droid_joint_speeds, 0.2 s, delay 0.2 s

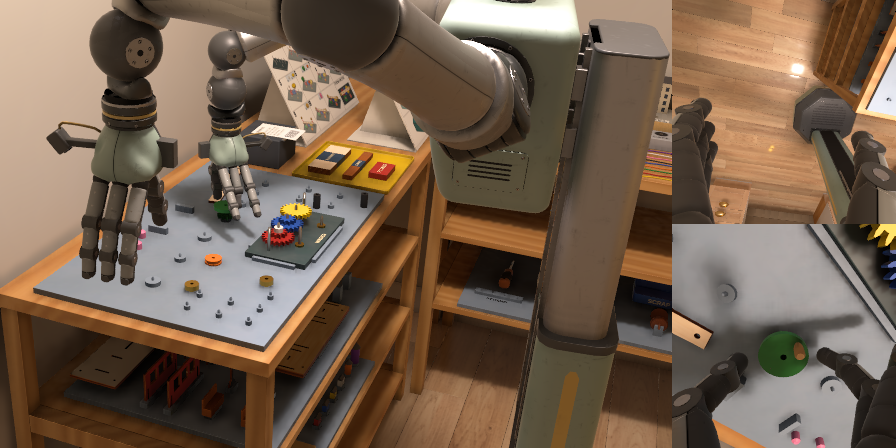R joints 90 43 -113 83 -67 4 -2, 569 -315 58, -1 1 -100, -67 74 2, 66, tips 0 -44 145, 23 100 131, 0 39 147, -23 102 130. L joints 151 59 -142 114 -83 26 -137, 447 392 326, 0 0 -100, 0 -100 0, 126, tips 0 76 145, 23 -74 147, 0 -74 147, -23 -74 147. Torso joints 794. Base. Camera 48 1259 806, 16 -89 -43, -98 -21 6

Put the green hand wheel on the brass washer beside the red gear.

[-0.01, -0.01, 0.00, -0.01, 0.00, 0.00, 0.00, 0.66, 0.000, 0.019, -0.003, 0.000, -0.019, 0.012, 0.000, -0.024, -0.005, 0.000, -0.011, 0.007, 0.00, 0.00, 0.00, 0.00, 0.00, 0.00, 0.00, 0.00, 0.000, 0.000, 0.000, 0.000, 0.000, 0.000, 0.000, 0.000, 0.000, 0.000, 0.000, 0.000, 0.000, 0.000, 0.000, 0.00]
